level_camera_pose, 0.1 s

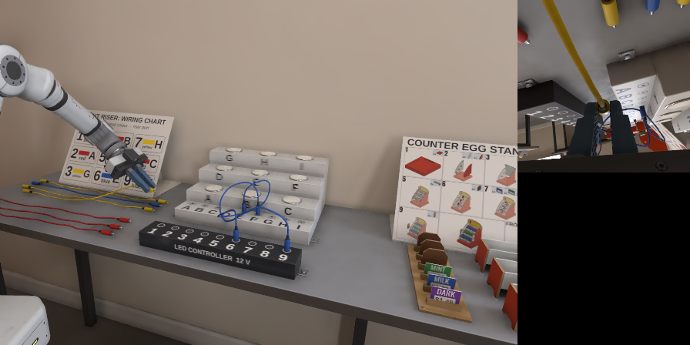R -313 330 922, 71 65 -27, 45 -13 88, 12. Base. Camera 427, 1 29 96, 100 -3 0
R422583481571565473545487588012 B500500500

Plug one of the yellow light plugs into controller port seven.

R432574477562575476558478579000
